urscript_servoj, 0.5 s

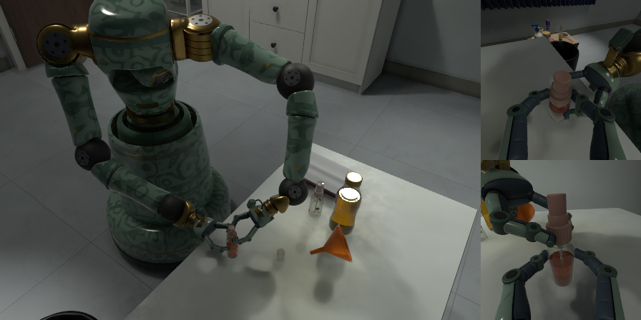R joints 48 -1 -66 62 69 10 48, 490 182 42, 64 76 -13, 77 -64 0, 23, tips 0 -17 96, 0 17 96. L joints 101 51 -133 74 16 46 137, 492 188 70, 23 -85 -47, -97 -26 0, 18, tips 0 14 97, 0 -15 96. Torso joints 38. Camera 1008 124 730, -76 12 -64, 16 99 0
servoj([0.8300, -0.0117, -1.1522, 1.0762, 1.2010, 0.1704, 0.8329]) # right
rq_move(184) # right
set_thumb([0.000, -0.017, 0.096]) # right
set_index([0.000, 0.017, 0.096]) # right
servoj([1.7705, 0.8946, -2.3219, 1.2934, 0.2876, 0.8076, 2.3921]) # left
rq_move(200) # left
set_thumb([0.000, 0.014, 0.097]) # left
set_index([0.000, -0.015, 0.096]) # left
set_torso([0.038])

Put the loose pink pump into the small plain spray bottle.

servoj([0.8339, -0.0102, -1.1621, 1.0694, 1.2003, 0.1754, 0.8433]) # right
rq_move(229) # right
set_thumb([0.000, -0.001, 0.089]) # right
set_index([0.000, -0.007, 0.085]) # right
servoj([1.7409, 0.8755, -2.2842, 1.2293, 0.2104, 0.8834, 2.4279]) # left
rq_move(245) # left
set_thumb([0.000, -0.003, 0.089]) # left
set_index([0.000, 0.010, 0.084]) # left
